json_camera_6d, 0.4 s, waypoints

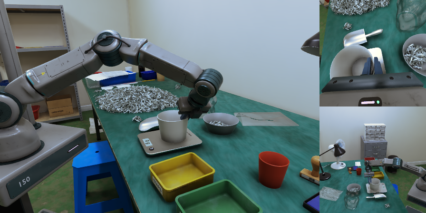R 99 46 788, -22 52 82, 96 -3 28, 8. Camera 389, -4 -95 -32
{"arm": {"position": [0.099, 0.046, 0.788], "rotation": [-0.167, -0.853, 0.494, 0.961, -0.027, 0.276], "gripper": 0.008}}

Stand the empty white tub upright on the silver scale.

{"arm": {"position": [0.100, 0.048, 0.789], "rotation": [-0.164, -0.854, 0.493, 0.961, -0.025, 0.277], "gripper": 0.000}}
